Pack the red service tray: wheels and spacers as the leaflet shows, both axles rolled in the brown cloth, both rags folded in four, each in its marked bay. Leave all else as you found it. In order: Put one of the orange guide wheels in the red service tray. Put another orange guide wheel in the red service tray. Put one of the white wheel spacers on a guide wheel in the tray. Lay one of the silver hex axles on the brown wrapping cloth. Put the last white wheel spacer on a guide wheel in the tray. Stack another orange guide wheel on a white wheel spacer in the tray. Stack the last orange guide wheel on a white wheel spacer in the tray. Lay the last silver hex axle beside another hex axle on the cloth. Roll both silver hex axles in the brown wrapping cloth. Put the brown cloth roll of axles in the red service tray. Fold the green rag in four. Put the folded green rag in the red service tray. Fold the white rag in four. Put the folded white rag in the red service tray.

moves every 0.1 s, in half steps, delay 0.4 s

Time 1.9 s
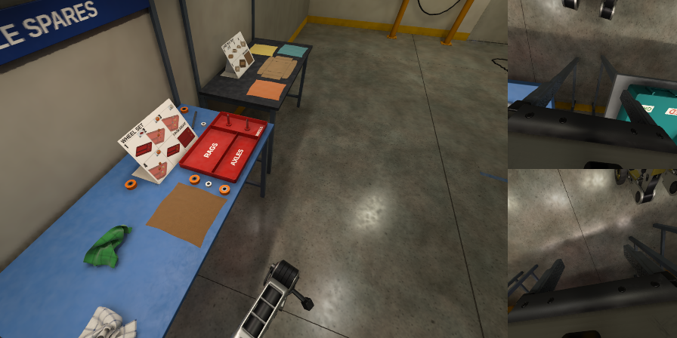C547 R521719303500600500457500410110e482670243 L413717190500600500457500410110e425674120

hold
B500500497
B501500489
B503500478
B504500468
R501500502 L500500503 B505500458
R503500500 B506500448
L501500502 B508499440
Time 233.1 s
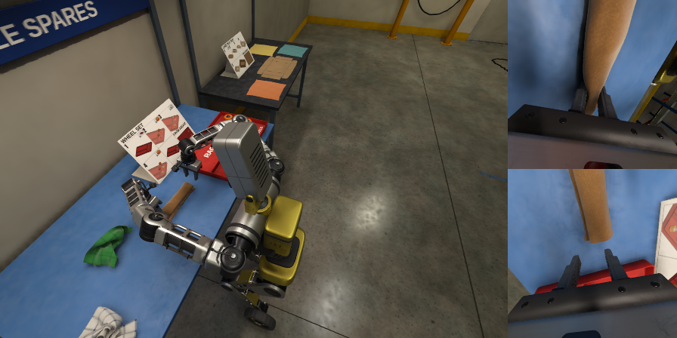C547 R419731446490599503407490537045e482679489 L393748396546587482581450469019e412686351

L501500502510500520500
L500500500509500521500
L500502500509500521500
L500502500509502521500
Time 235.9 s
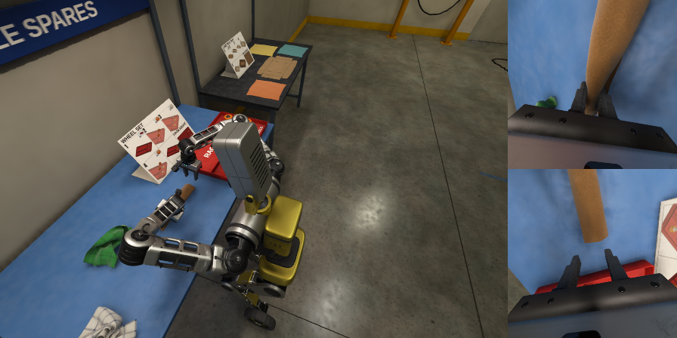C547 R419731446490599503407490537045e482678488 L393747397448583520577555469020e414665323

L502496499508500514500
L500496500506500511500
hold
hold
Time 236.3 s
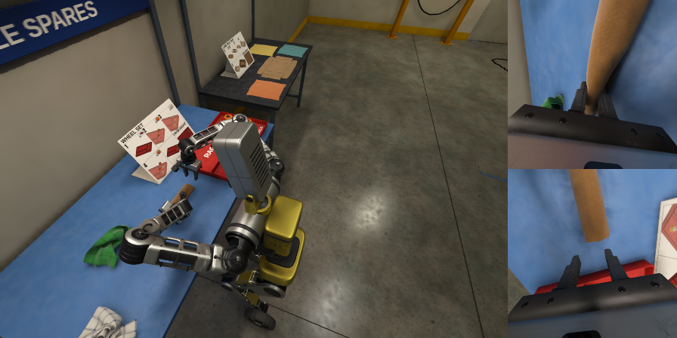C547 R419731446490599503407490537045e482678488 L392746397436573525567569473020e413666325

L500494500501498502514
L498492501
L497494502
L496496501
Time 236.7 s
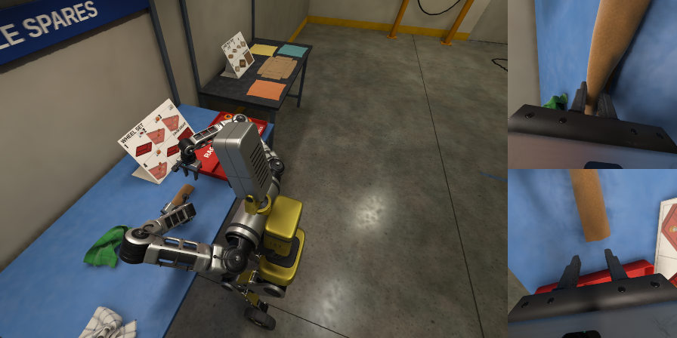C547 R419731446490599503407490537045e482678488 L392746397430566527562575475020e413668326

hold
hold
hold
hold
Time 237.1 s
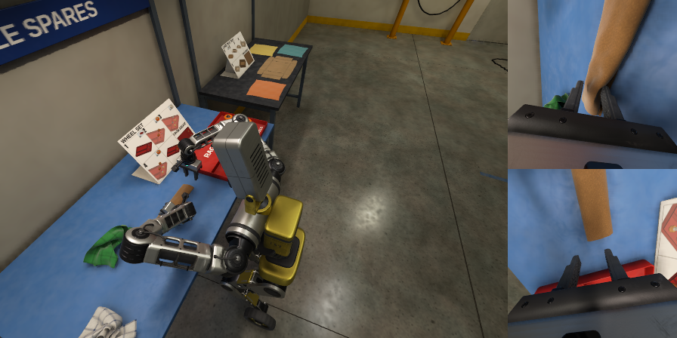C547 R419731446490599503407490537045e482678488 L392745397430566527561576476034e413667326

hold
L500504500
hold
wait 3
L503500498
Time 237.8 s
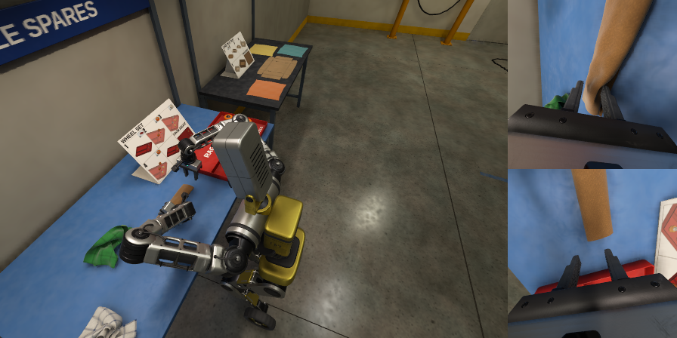C547 R419731446490599503407490537045e482678488 L391745397430566527561575476034e413667326

L508498497e503492500
L512496496e504490499
L515498493e503494500
L515498493
L515496493
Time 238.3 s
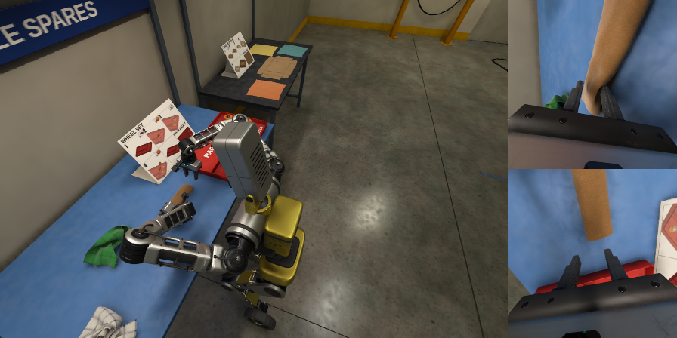C547 R419731446490599503407490537045e482678488 L392745397430566527561575476034e413667326

L516496495
L516496495
L515496493
L515496493
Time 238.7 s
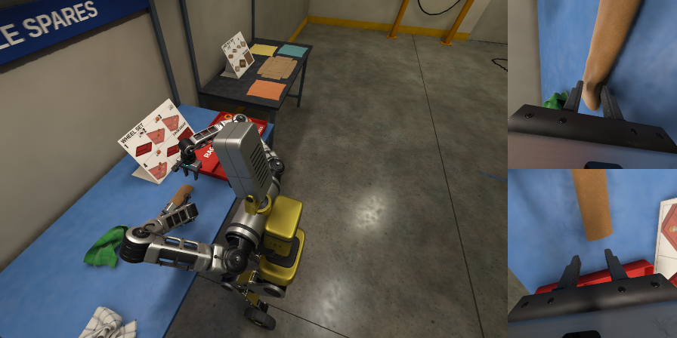C547 R419731446490599503407490537045e482678488 L395744396430566527561575476034e413666326

L515496493
L514496495
L512496496
L509498498
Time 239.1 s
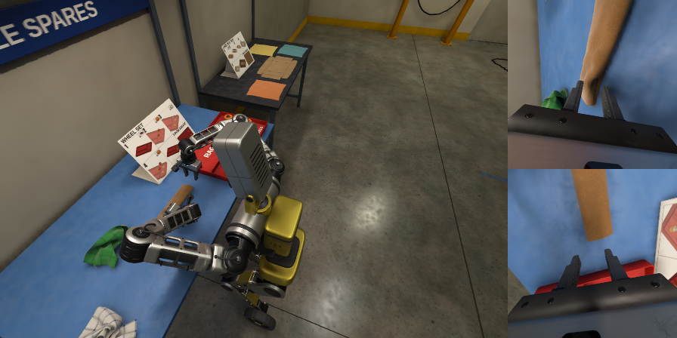C547 R419731446490599503407490537045e482678488 L399743394430566527561575476034e414665326

hold
hold
L500500500
hold
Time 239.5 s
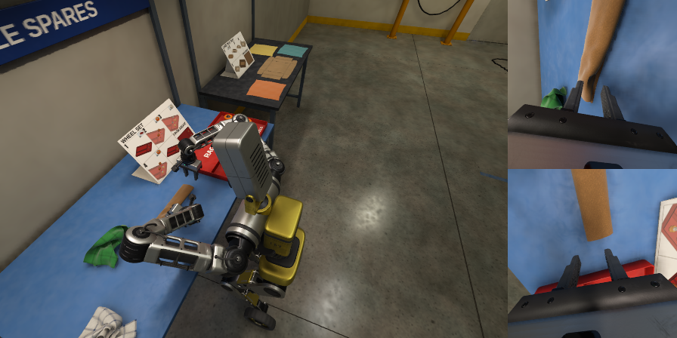C547 R419731446490599503407490537045e482678488 L401743393430566527561575476034e414664325

R500500500500500500528 L500498497
R496502495499500496500 L501492492498502494500
R491504489498500491500 L503486480495502486500
R489504479497500487500 L503478468493500480500
R486506473496500485500 L504472462492500476500e526470435
R481508469 L504470459490500475500
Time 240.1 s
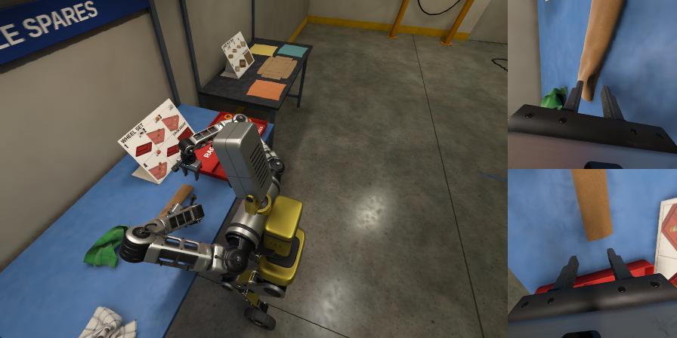C547 R419731446490599503407490537054e482678488 L402742393430566527561575476034e414664325

R478508469 L501470456489500473500
R478510464 L493472455489500473500
R478510461 L482476453489500473500
R476512463 L472480451489500473500
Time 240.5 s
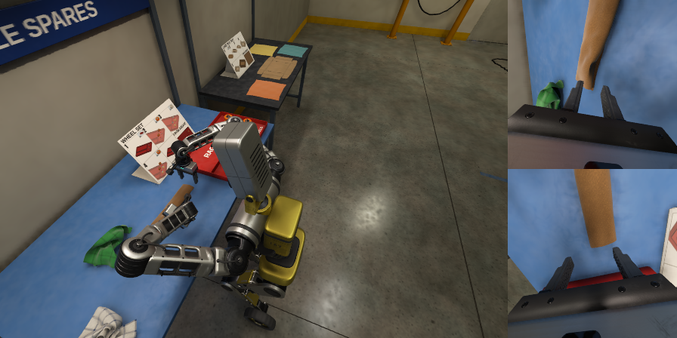C547 R417732441500600501407500537073e476679484 L402737386441577523572563472034e418659314

R478510464 L467480447490500475500
R478510464 L464482447489500476500
R476510463 L464482447488502474500
R476512463 L464482450489502473500
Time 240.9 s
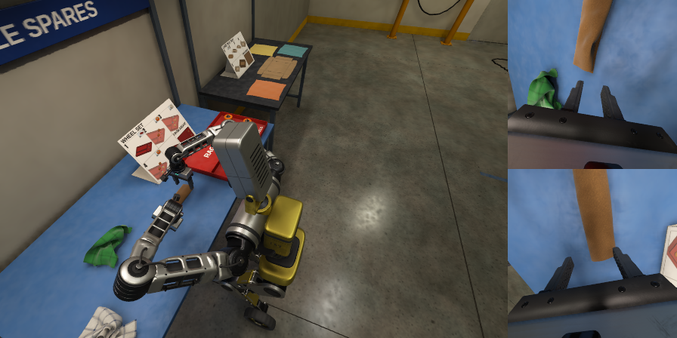C547 R412734433500600501407500537073e469679478 L400731376459589517583545467034e423658299

R476512463 L464480447490500475500e501508492
R478510464 L464480447489500476500e497506500
R480510465 L465480448489500476500e490516503
R484508472 L472484461490500480500e486518505
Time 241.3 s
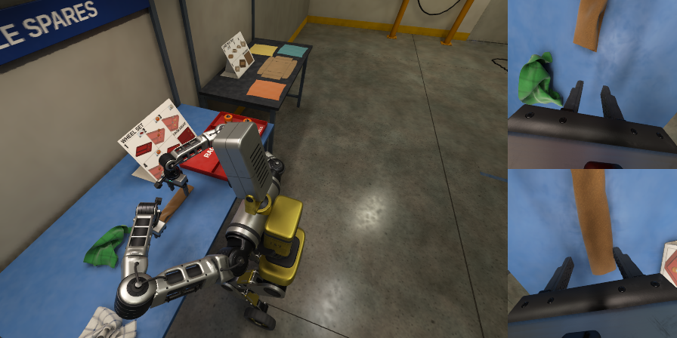C547 R407736425500600501407500537073e463680471 L392727364477597510590525464034e425663290

R488506481 L481490472493500488500e492508506
R495502491 L490494487496500495500
R499502496
L500500500
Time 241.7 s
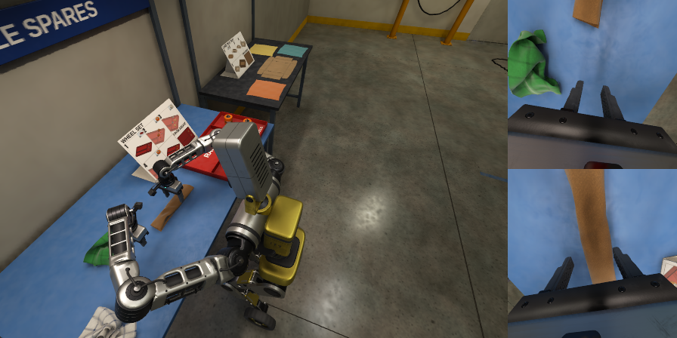C547 R402739417500600501407500537073e458682464 L385723353496600503593505463034e424665289

R500500500499500498500
hold
hold
hold
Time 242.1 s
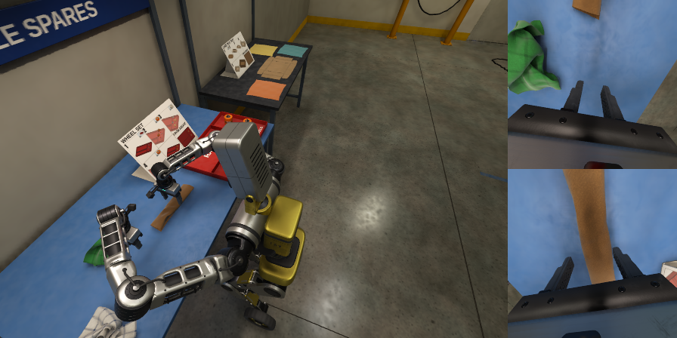C547 R401739415500600501407500537073e456683461 L383721350500600500593500463034e423666290

hold
hold
R498502501
hold
R500500500
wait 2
R496506501500502500506
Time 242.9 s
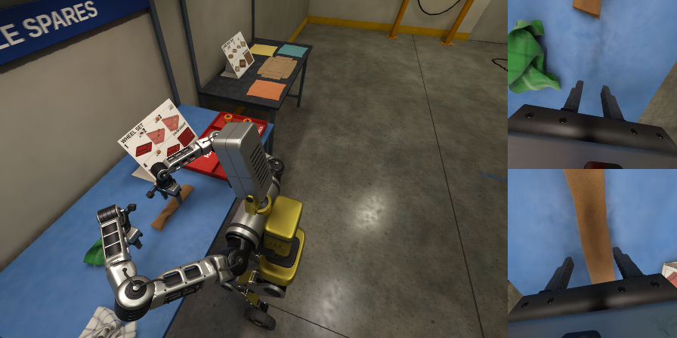C547 R401739415501600500407500537073e456683461 L383721350500600500593500463034e423666290

R491514502
R490524503498502501500
R492528503500502503500
R495530504
R497530500500502500500
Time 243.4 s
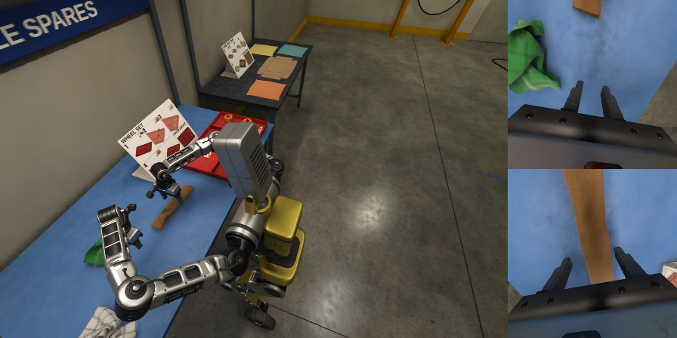C547 R400740415501600500407500537079e456683461 L383721350500600500593500463034e423666290

R499526498
R500518500
R501508502
hold
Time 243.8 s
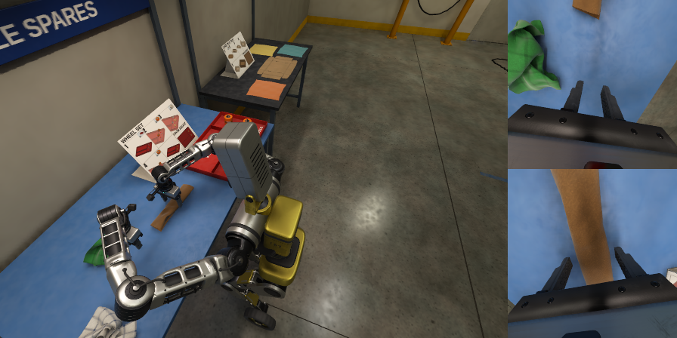C547 R399746416500600500408499538079e456686461 L383721350500600500593500463034e423666290

R500500500
hold
hold
R500502500
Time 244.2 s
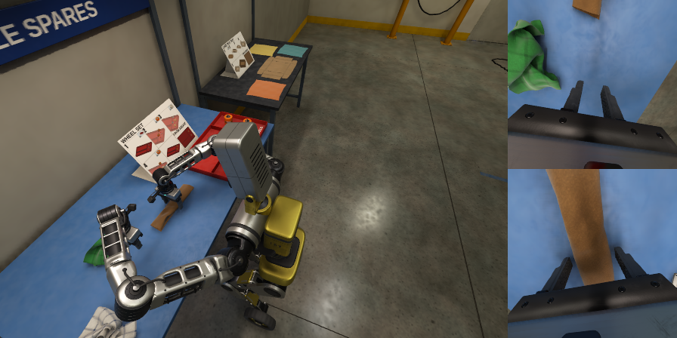C547 R399750416500600500408500539079e455688461 L383721350500600500593500463034e423666290

R500506500
R500508500
R500508500
R500508500
R500508500
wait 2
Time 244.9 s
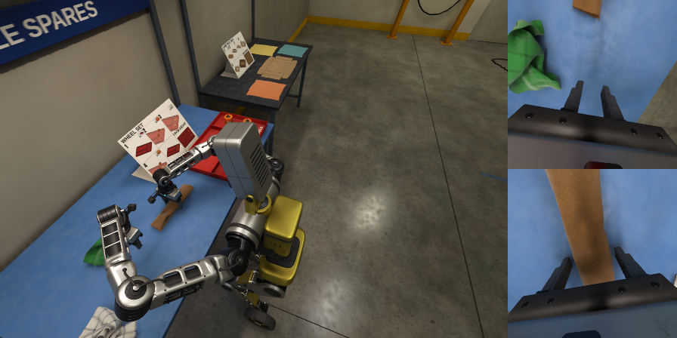C547 R399751416500600500408500539079e455689461 L383721350500600500593500463034e423666290

R500504500500498500460
R500504500500498500460
R498504501500500500460
R499504498500500500490
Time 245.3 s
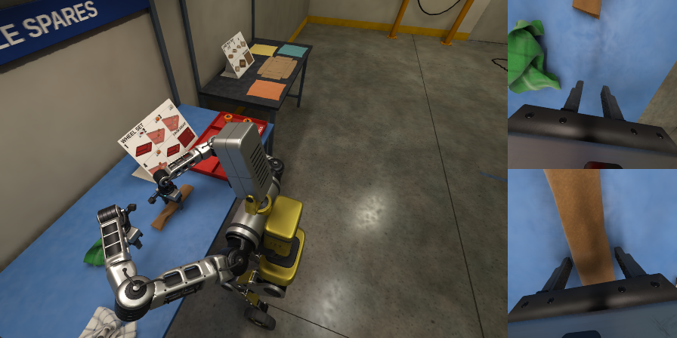C547 R399752416500600500408500539079e455689461 L383721350500600500593500463034e423666290

R499504498500500500490
R500504500500500500490
R500504500500500500490
hold
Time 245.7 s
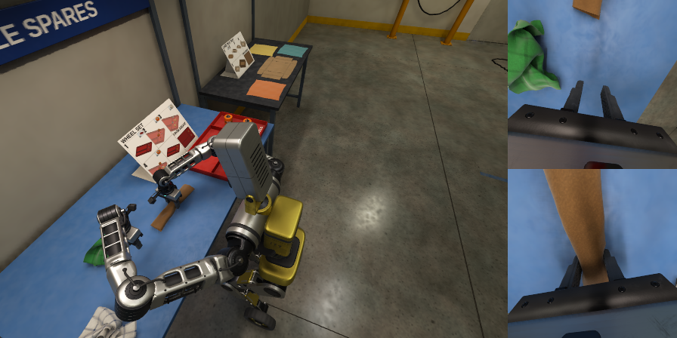C547 R399752416500600500408500538038e455689461 L383721350500600500593500463034e423666290

hold
hold
hold
hold
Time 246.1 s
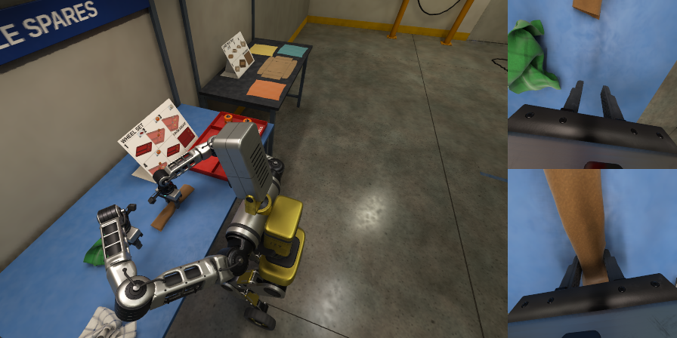C547 R399752416500600500408500538038e455689461 L383721350500600500593500463034e423666290

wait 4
R500504500
R500502500
R500498500
R500494500
R500490500
R500486500
R499484498
R499484498
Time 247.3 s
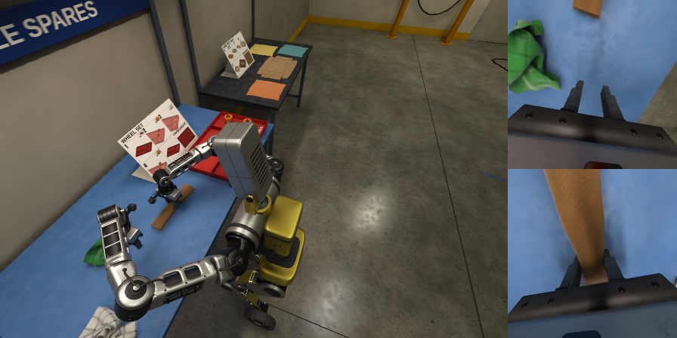C547 R399751416500600500408500538037e455689461 L383722350500600500593500463034e423666290

R500484500
R500480500
R500482500
R500488500
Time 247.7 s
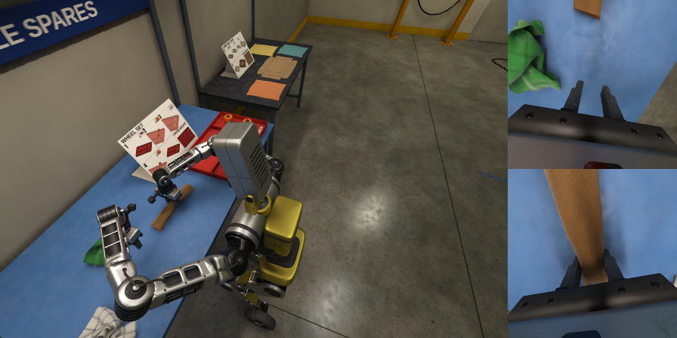C547 R399750416500600500408500538037e455689461 L383721350500600500593500463034e423666290

hold
hold
hold
hold
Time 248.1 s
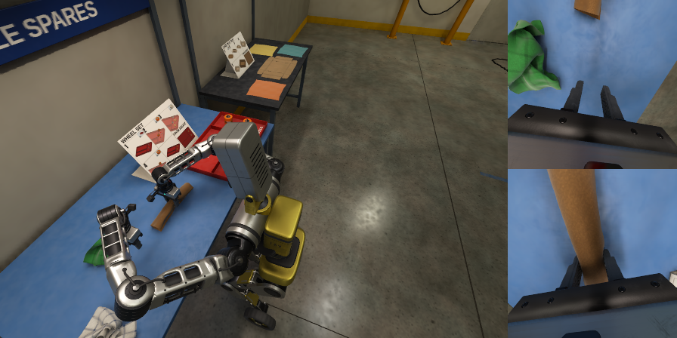C547 R399747416500600500408500538037e455687460 L383721350500600500593500463034e423666290

hold
R503482500
R505470504
R508458504500498500500
R510452507500496500500
R510448507
R513452510500498500500
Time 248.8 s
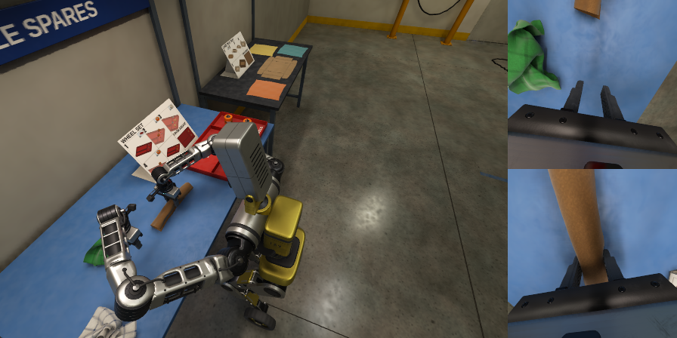C547 R399746416500600500408500538037e455687461 L383722350500600500593500463034e423666290

R518460517
R524472524500498500500e522482529
R529482531e527484535
R532488536e529490538
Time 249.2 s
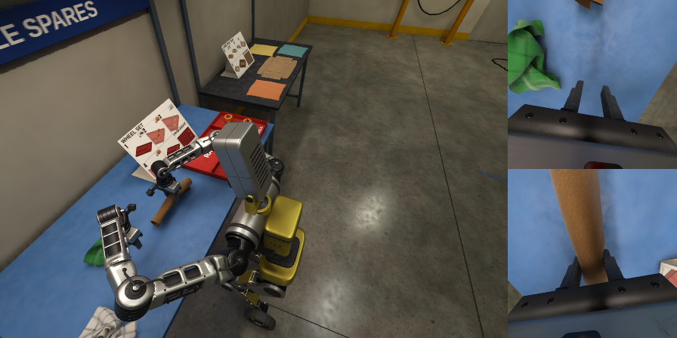C547 R401737417500600500407500537037e457682462 L383722350500600500593500463034e423666290

R532490538e531496540
R531488537e531494537
R532488536e532494536
R532490536e534496534
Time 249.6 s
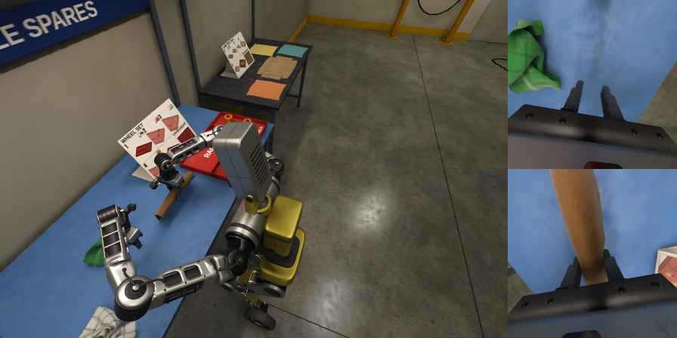C547 R406732423500600500406500535037e462679468 L383721350500600500593500463034e423666290

R531490537e533500533
R532488538e536498533
R534488537e537498532
R532488536e538498529
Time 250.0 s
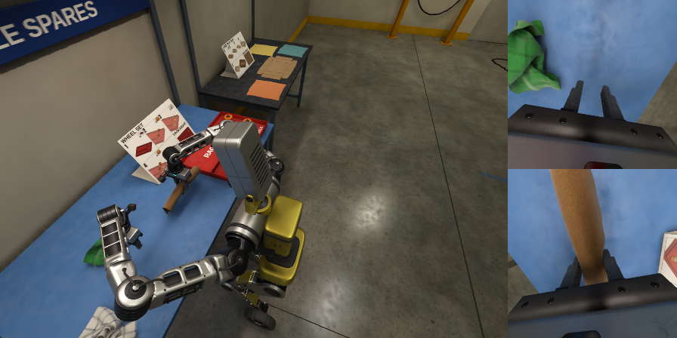C547 R413730431500600500407500535037e468678477 L383722350500600500593500463034e423666290

R532490536e539498528
R532490536e538500526
R532490536e541500527
R532490536
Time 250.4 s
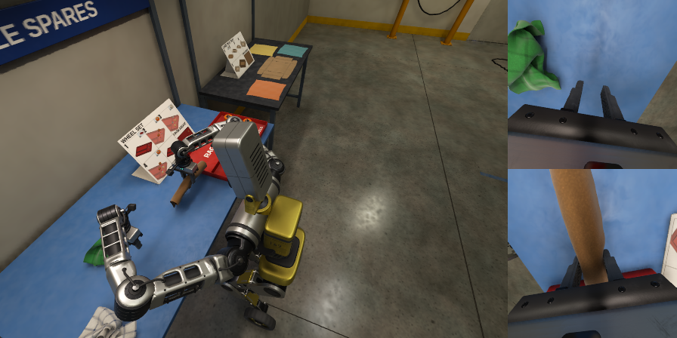C547 R420729439500600500407500536037e476678484 L383721350500600500593500463034e423666290

R537492535
R536494533
R536496533
R536496533
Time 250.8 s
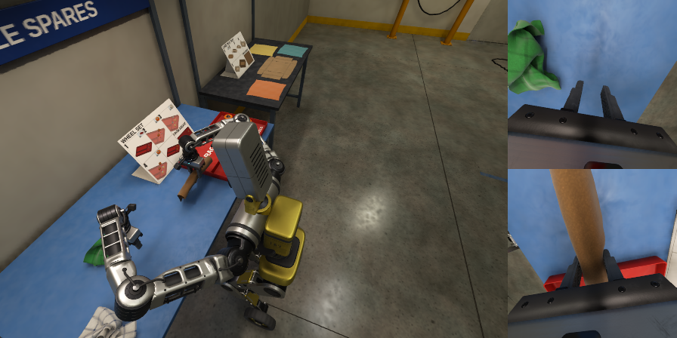C547 R427728447500600500407500536037e485678490 L383721350500600500593500463034e423666290

R537494532
R537494532
R536496533
R536496533
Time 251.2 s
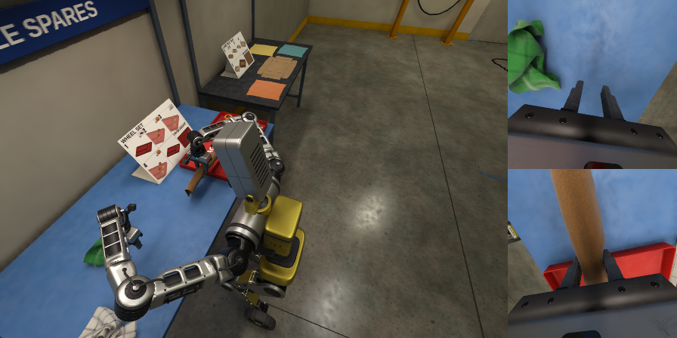C547 R434728455500600500406500535037e494680495 L383722350500600500593500463034e423666290

R536494533
R536494533
R536494533
R537494532
